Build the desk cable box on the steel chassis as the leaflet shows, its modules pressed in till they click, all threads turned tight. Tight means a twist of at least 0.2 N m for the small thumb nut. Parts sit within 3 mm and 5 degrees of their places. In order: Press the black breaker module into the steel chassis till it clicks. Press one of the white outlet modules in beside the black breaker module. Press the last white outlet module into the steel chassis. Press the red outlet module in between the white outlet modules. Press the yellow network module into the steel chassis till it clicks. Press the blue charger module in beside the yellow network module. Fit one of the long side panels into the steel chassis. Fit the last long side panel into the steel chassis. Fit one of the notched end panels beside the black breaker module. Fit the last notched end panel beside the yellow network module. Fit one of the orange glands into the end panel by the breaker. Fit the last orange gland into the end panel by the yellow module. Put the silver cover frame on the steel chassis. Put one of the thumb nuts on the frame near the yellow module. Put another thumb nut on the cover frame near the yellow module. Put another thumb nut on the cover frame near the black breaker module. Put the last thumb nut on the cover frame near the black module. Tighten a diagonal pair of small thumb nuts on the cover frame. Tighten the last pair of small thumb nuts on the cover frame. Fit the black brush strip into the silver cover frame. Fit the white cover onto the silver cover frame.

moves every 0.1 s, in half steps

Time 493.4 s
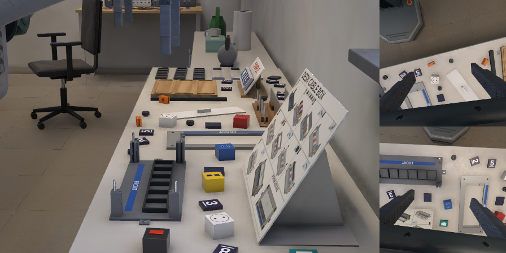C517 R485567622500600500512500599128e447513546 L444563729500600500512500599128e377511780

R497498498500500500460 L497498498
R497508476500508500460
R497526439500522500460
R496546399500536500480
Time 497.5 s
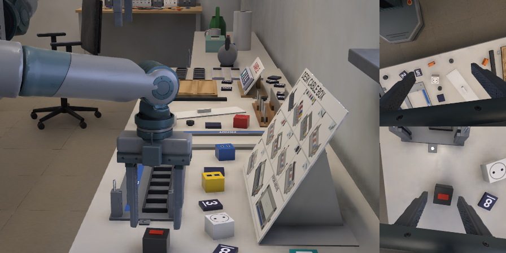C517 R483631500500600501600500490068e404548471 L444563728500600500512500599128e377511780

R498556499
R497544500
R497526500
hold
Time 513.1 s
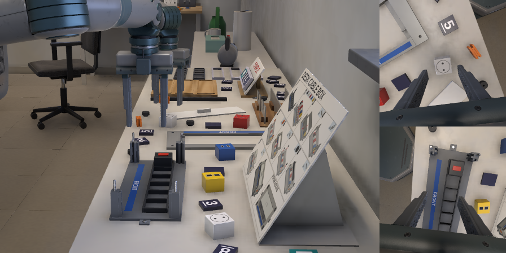C517 R470607587501600501600499499070e440531510 L480624707500600500405500532068e424540770

R421482353499500502500e405496368
R419484351e394496373
R419486351
R420486350
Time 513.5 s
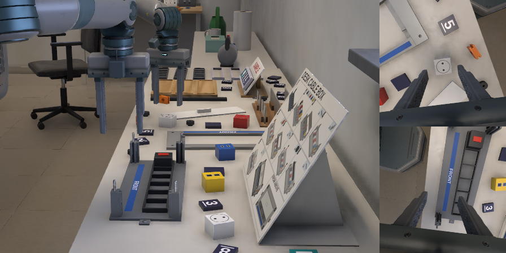C517 R458605564501600501600499499070e423530489 L480624707500600500405500532068e424540770

R420484350
R421484353
R423484359e360524407
R428486367e365524424
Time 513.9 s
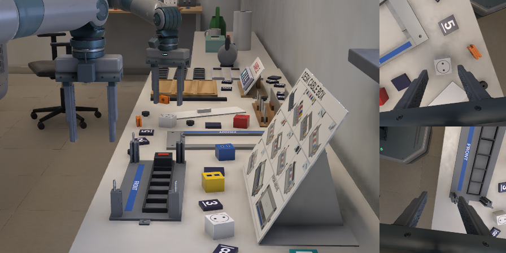C517 R446602541501600501600499499070e401534471 L480624707500600500405500532068e424540770

R439490390e384520442
R451492414
R470494446
hold
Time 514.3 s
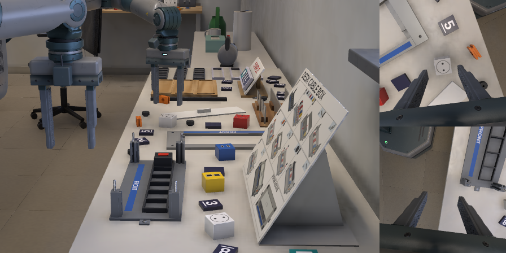C517 R439601528501600501600499499070e384537463 L480624707500600500405500532068e424540769

hold
hold
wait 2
L497524500
L497548500
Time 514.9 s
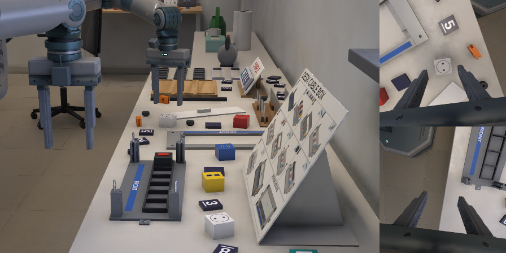C517 R439601527500600501600500499070e383537462 L480624707500600500405500532068e424541769

L496566502e512518494
L499566502
L497556500
R498498499 L497544500
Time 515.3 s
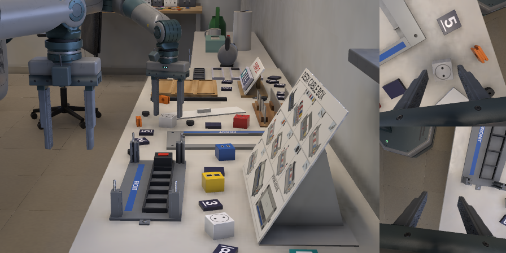C517 R439601527500600501600500499070e383538463 L480635707500600500405500532068e426544769

L497526500
hold
hold
hold
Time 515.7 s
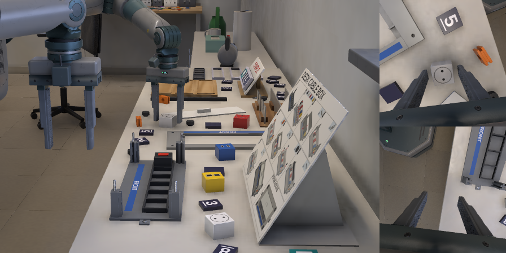C517 R439601527500600501600500499070e383538462 L480638707500600500405500532068e426545768

L498498499500500500460
L498498499500500500460
L498498499500500500460
L497498500500500500490
L497498500500500500490
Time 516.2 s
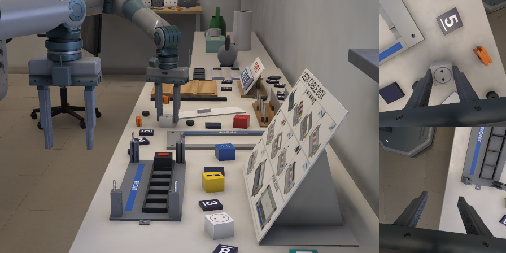C517 R439601527500600501600500499070e383538462 L480638707500600500405500532044e427545768

L497498500501500498490
hold
hold
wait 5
L500500503
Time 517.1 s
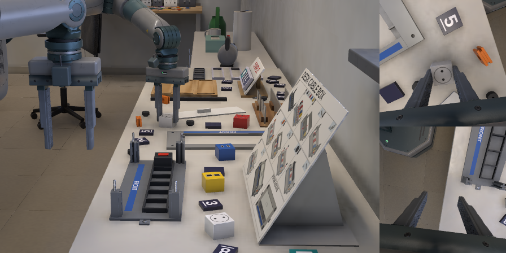C517 R439601527500600501600500499070e383538462 L479638707501600500405500532044e426545768

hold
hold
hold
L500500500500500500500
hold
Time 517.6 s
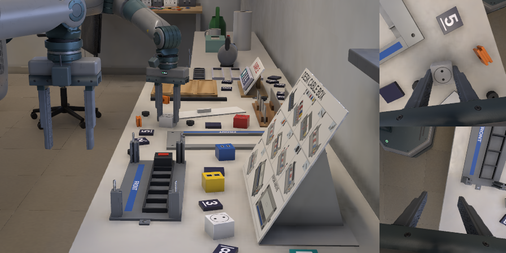C517 R439601527500600501600500499070e383538462 L480638707500600500405500532044e426545768

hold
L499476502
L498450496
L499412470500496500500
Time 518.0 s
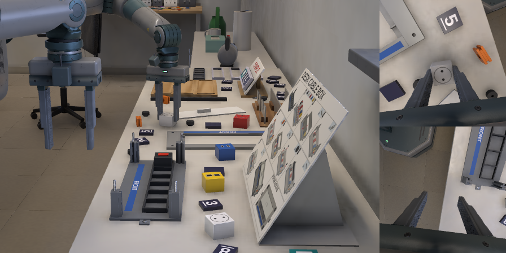C517 R439601527500600501600500499070e383538462 L480636707500600500405500532044e426544769

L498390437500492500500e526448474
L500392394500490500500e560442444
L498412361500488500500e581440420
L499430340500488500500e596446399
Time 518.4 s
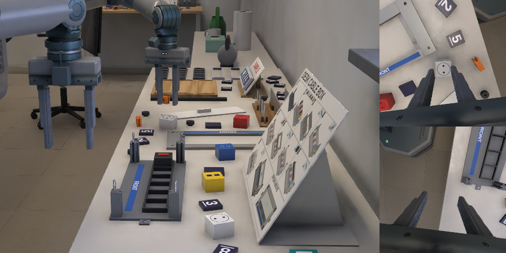C517 R439601527500600501600500499070e383537462 L480620694501600500404500527034e432536762

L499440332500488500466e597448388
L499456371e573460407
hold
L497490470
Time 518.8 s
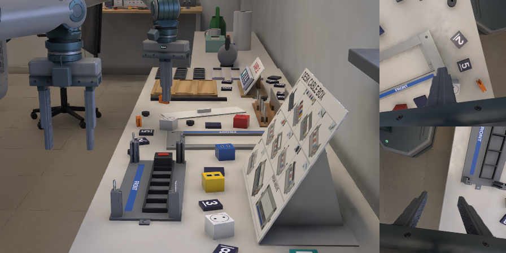C517 R439601526500600501600500499070e383537462 L480613672500600501403500522000e445529747

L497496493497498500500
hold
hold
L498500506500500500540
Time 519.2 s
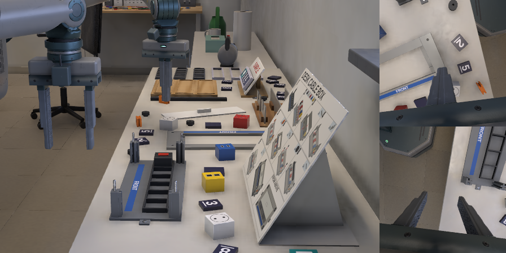C517 R439601527500600501600500499070e383537462 L480612671500600500402500522000e445529747

L497510535500504500540
L497522574500506500540
L497534611500508500531
L496542633500510500500e427538585
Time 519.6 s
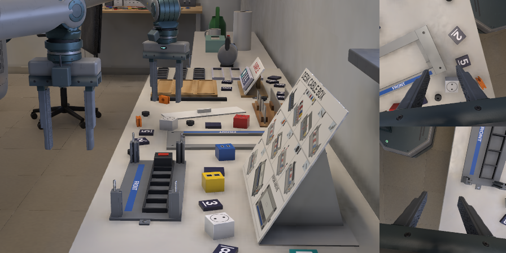C517 R439601527500600501600500499070e383537462 L480615679500600500403500524068e441532753

L496544637500512500500
L496540630500512500500
L496532605
L496524581500506500500
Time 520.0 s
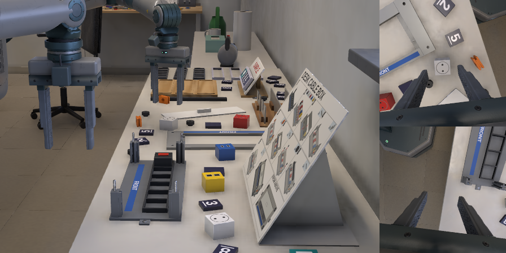C517 R439601527500600501600500499070e383537462 L480622700500600499405500530068e428538766

L497516552
L498508530
L497504515
hold
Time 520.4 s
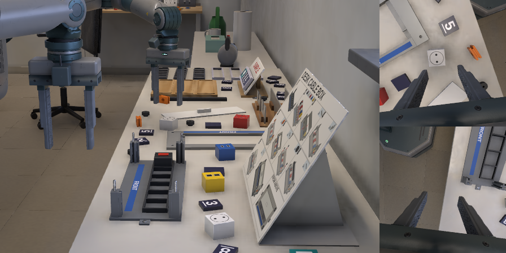C517 R439601527500600501600500499070e383537462 L480624706500600499405500531068e424540770

hold
hold
hold
L501506474503508500500
L506514450503514500500
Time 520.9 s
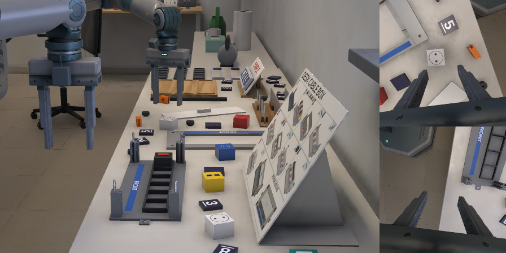C517 R439601527500600501600500499070e383537462 L480624706500600500405500532068e424540769

L507532449503516500500e548496463
L505546462
L502554484
L499556494
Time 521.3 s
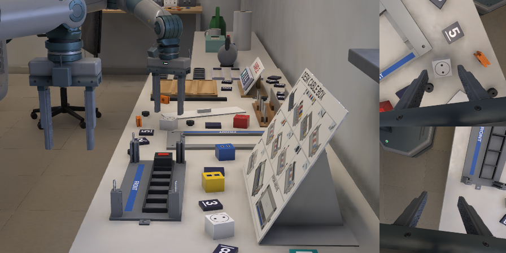C517 R439601527500600501600500499070e383538462 L481631700500600501408499538068e431541764

L498550499
L498540499
L498526499
hold
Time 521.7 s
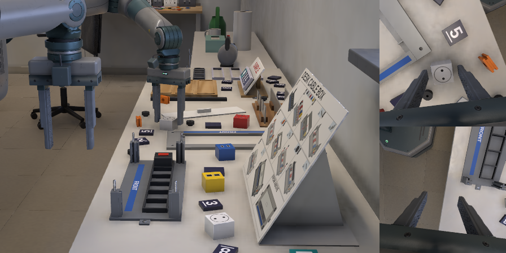C517 R439601527500600501600500499070e383538462 L481638699500600501408499538068e432544764

hold
hold
hold
L497498500500500500460
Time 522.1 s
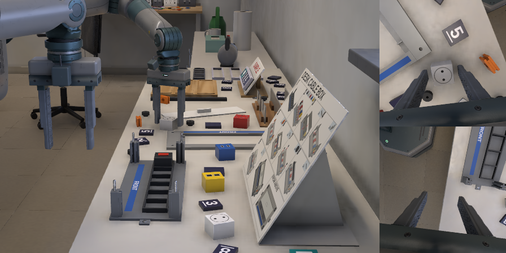C517 R439601527500600501600500499070e383538462 L481639699500600501408500538067e432544764

L497498500500500500460
L497498500500500500460
L499498502500500500490
L499498502500500500490
L499498502500500500490
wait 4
L498474499
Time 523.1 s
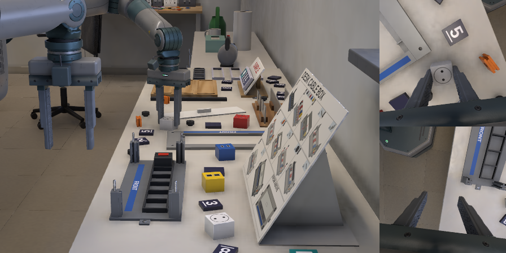C517 R439601527500600501600500499070e383538462 L481639700500600501408500538044e432544764

L499448494
L498414472498496499500
L499392443500490500500e523446472
L498396403500486500500e550438444
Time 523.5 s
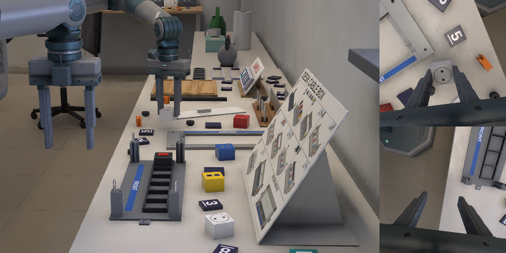C517 R439601527500600501600500499070e383538462 L481628696500600500407500537044e432540763

L499410371502486501500e574438417
L496430350502486501500e586444397
L498440341500486500500e588450384
L499446337500484500500e584454376
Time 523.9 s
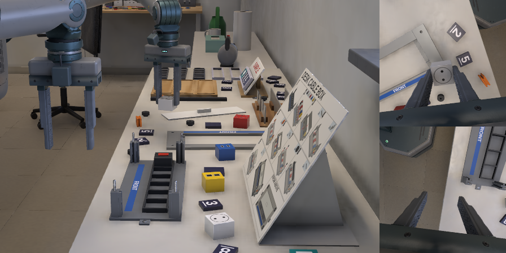C517 R439601527500600501600500499070e383537462 L481616675500600502404500529044e444530749

L497452336498484499500e578458367
L496464333498484499500e574466359
L498476331498486499500e569474352
L497492328498486499500e564486344
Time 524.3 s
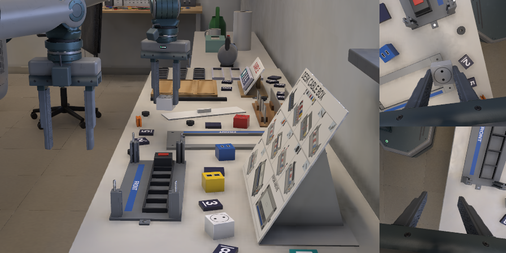C517 R439601527500600501600500499070e383537462 L481610652500600502402500521044e456524727

L496508330498486499500e558498340
L496520330498484499500e550508337
L496528333498484499500e542518338
L498536334498484499500e533526337
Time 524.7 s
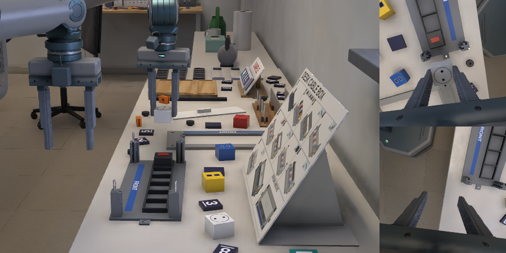C517 R439601526500600501600500499070e383537462 L481611621500600502401499512044e465524701

L499546340498484499500e525536338
L499566364498486499500
L498586396498488499500
L499590440
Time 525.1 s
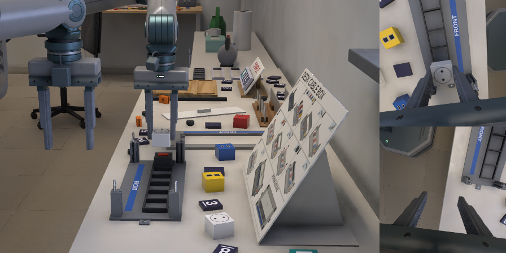C517 R439601526500600501600500499070e383537462 L480621598499600503400499504044e468530678

L500578473
L499554494498498499500
L500532500
L499516502
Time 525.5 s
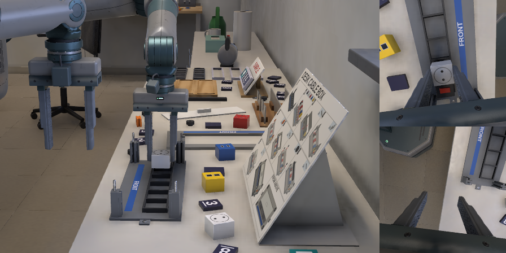C517 R439601527500600501600500499070e383537463 L480631594499600502400499502044e469537673

hold
hold
hold
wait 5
L499498504
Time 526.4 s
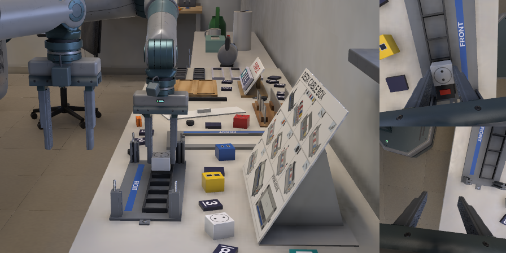C517 R439601527500600501600500499070e383537462 L480632594499600502400499502044e469538673

hold
hold
L498496503
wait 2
L499506502498500499500
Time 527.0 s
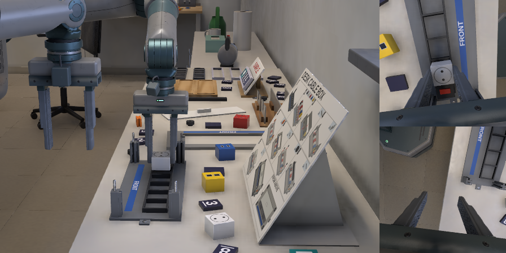C517 R439601527500600501600500499070e383537462 L480632594500600502400499502044e469538673

L499514502497498498500
L499524502
L499528502
L499528502
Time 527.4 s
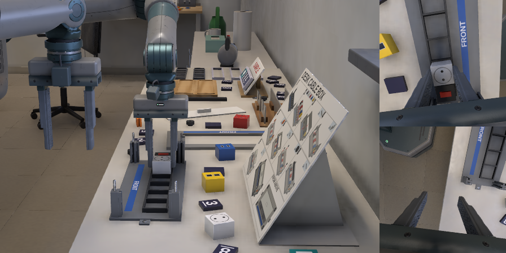C517 R439601527500600501600500499070e383537462 L481635594501600500400501501044e470539674

L498528503
hold
hold
L498504503
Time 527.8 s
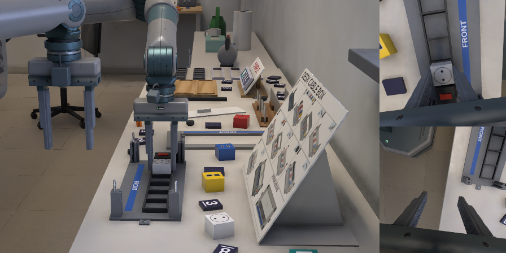C517 R439601527500600501600500499070e383537462 L481637594500600501400500501044e470541673

L498496503
L498494503
hold
hold
L498496503
